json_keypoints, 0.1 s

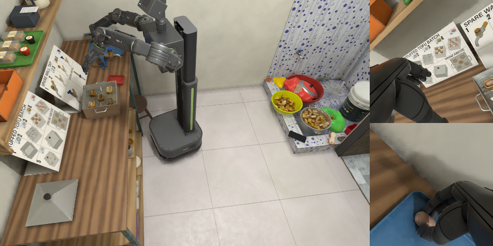R 417 -753 21, 12 -2 -99, -13 -99 1, 17, tips 13 23 104, 20 53 106, 5 52 105, -8 34 55, -18 33 49. L 487 140 436, 0 0 -100, -100 0 0, 81, tips 13 10 103, 18 -89 104, 3 -90 105, -11 -90 102, -24 -88 86. Base. Camera 476 1242 1266, -25 -55 -80, -91 42 0
{"right": {"points": [402.7, -750.2, 140.4, 419.4, -734.2, 21.1, 414.6, -771.4, 21.4], "thumb": [12.8, 22.5, 104.5], "index": [19.9, 53.1, 105.6], "middle": [5.2, 52.1, 105.3], "ring": [-8.0, 33.7, 54.8], "little": [-18.1, 33.0, 49.2]}, "left": {"points": [487.7, 140.3, 556.2, 437.2, 140.5, 436.3, 537.8, 140.5, 436.1], "thumb": [12.6, 10.3, 103.3], "index": [17.7, -89.0, 104.3], "middle": [3.3, -89.5, 105.3], "ring": [-10.5, -90.1, 102.1], "little": [-23.7, -87.9, 85.7]}, "base": [0.0, 0.0, 0.000]}

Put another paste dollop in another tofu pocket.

{"right": {"points": [404.2, -746.3, 147.9, 419.8, -737.8, 28.7, 417.2, -759.4, 28.8], "thumb": [12.7, 26.5, 103.7], "index": [19.9, 51.1, 104.6], "middle": [5.1, 49.1, 104.4], "ring": [-8.0, 33.6, 52.6], "little": [-17.3, 33.0, 47.6]}}
